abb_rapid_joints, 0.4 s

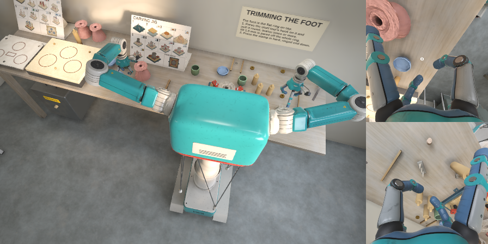R joints 58 93 -50 127 99 -87 -33, 351 -371 189, 0 0 -100, 12 99 0, 22, tips 0 -18 111, 96 0 109, 0 18 111, -96 0 109. L joints 48 110 -61 99 -73 74 -112, 341 596 168, -1 1 -100, -42 -91 -1, 32, tips 0 24 111, 96 0 108, 0 -21 111, -96 0 108. Torso joints 398. Base. Camera -581 41 1256, 51 11 -86, 21 -98 0
T_ROB_R: MoveAbsJ [58.3,92.7,-50.0,127.2,98.8,-87.0,-33.2], vmax, fine, tool0;
T_ROB_R: g_MoveTo 22.0;
T_ROB_R: Set_thumb [0.0,-17.7,111.5];
T_ROB_R: Set_index [95.9,0.0,108.8];
T_ROB_R: Set_middle [0.0,17.7,110.7];
T_ROB_R: Set_ring [-95.9,0.0,108.9];
T_ROB_L: MoveAbsJ [47.9,110.3,-60.9,99.1,-73.0,73.8,-112.3], vmax, fine, tool0;
T_ROB_L: g_MoveTo 31.6;
T_ROB_L: Set_thumb [0.0,24.4,111.4];
T_ROB_L: Set_index [96.4,0.0,108.3];
T_ROB_L: Set_middle [0.0,-20.6,111.3];
T_ROB_L: Set_ring [-96.4,0.0,108.4];
Set_torso [397.7];
Set_base [0.0,0.0,0.0];

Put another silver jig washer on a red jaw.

T_ROB_R: MoveAbsJ [58.5,92.6,-50.0,127.3,98.6,-87.2,-32.9], vmax, fine, tool0;
T_ROB_R: g_MoveTo 21.6;
T_ROB_R: Set_thumb [0.0,-17.6,111.5];
T_ROB_R: Set_index [95.9,0.0,109.0];
T_ROB_R: Set_middle [0.0,17.8,110.6];
T_ROB_R: Set_ring [-96.5,0.0,108.6];
T_ROB_L: MoveAbsJ [44.8,108.3,-63.2,89.5,-71.4,70.9,-113.4], vmax, fine, tool0;
T_ROB_L: g_MoveTo 26.1;
T_ROB_L: Set_thumb [0.0,20.1,111.5];
T_ROB_L: Set_index [95.4,0.0,108.8];
T_ROB_L: Set_middle [0.0,-20.3,111.2];
T_ROB_L: Set_ring [-95.4,0.0,108.9];
